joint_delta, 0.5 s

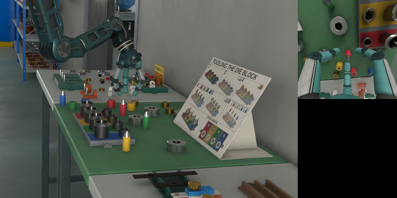R joints -29 12 99 -36 -92 -122, 452 132 905, -2 -1 -100, -80 60 1, 46, tips 0 -31 152, 27 16 152, -27 16 152. Torso joints 766. Base. Camera -43 -1561 1296, 32 92 -23, 95 -31 6

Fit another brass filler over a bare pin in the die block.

R425649262541643449499t500500500i500500500m500500500
